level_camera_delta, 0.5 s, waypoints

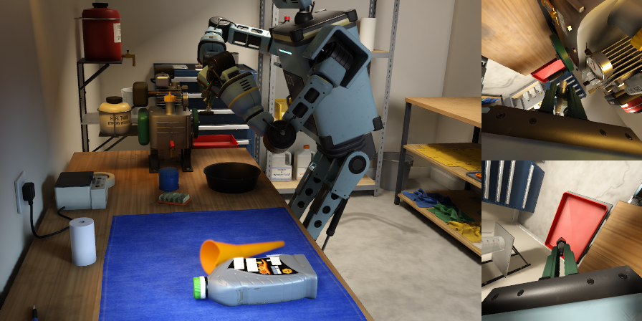R -125 374 2114, -8 83 55, 70 44 -56, 10. L -113 304 1823, -26 65 71, -78 -57 25, 22. Base. Camera 1353, 1 29 96, 100 -2 0

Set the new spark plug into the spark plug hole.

R487607586526500504490 L485436561548473446478 B500500500
